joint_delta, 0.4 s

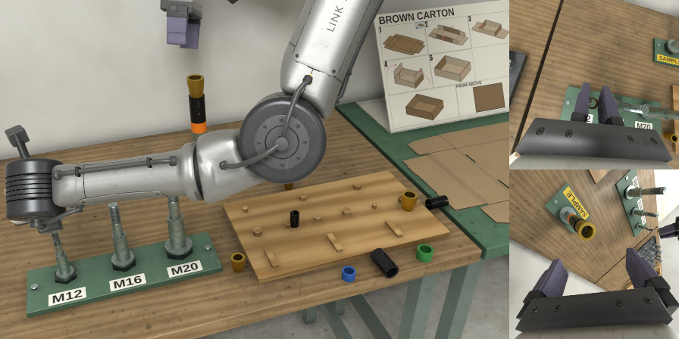R joints 31 10 -41 91 48 -94 31, 481 0 301, -8 41 -91, -25 87 41, 94. L joints 8 23 13 67 69 -67 99, 501 418 163, 51 -54 -67, -72 -69 0, 17. Torso joints 653. Base. Camera -68 915 672, 33 -77 -55, -92 -39 -1

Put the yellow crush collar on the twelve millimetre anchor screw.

R500500500500501500500500 L520497497460500511479495 B500500500
